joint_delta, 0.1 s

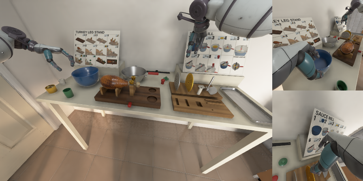R joints 147 45 -95 82 65 -99 81, 889 -369 243, -1 -1 -100, 64 -77 0, 59, tips 21 4 153, 21 112 155, 9 54 93. L joints 136 55 -96 49 144 -83 -39, 854 475 167, -24 -44 -86, -75 65 -13, 57, tips 21 -19 154, 33 -97 154, 9 -97 154. Torso joints 283. Base. Head 0 37. Camera 264 0 397, 80 0 -59, 0 -100 0

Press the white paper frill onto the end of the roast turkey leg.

R500500500499500500499499t500500500i500500500m500500499 L485486506394478508567501t501500500i500500500m500500500 B500500500 E500500
